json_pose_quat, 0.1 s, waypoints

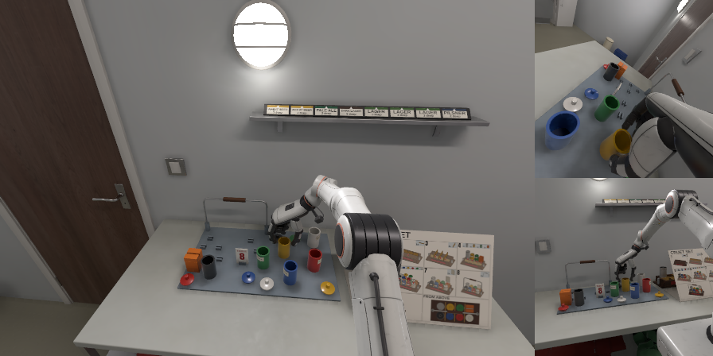R 736 153 90, -1 0 -100, 9 100 0, 37, tips 21 27 176, 21 107 178, 9 62 105, -14 57 94, -30 55 84. Base. Camera 33 164 785, 87 7 -49, 8 -100 0
{"arm": {"position": [0.736, 0.153, 0.090], "rotation": [0.004, -0.043, -0.999, 0.000], "gripper": 0.037, "thumb": [0.021, 0.027, 0.176], "index": [0.021, 0.107, 0.178], "middle": [0.009, 0.062, 0.105], "ring": [-0.014, 0.057, 0.094], "little": [-0.030, 0.055, 0.084]}, "base": [0.000, 0.000, 0.000]}

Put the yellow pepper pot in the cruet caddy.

{"arm": {"position": [0.737, 0.153, 0.090], "gripper": 0.029, "thumb": [0.021, 0.032, 0.176], "index": [0.021, 0.101, 0.178]}, "base": [0.001, -0.001, 0.001]}
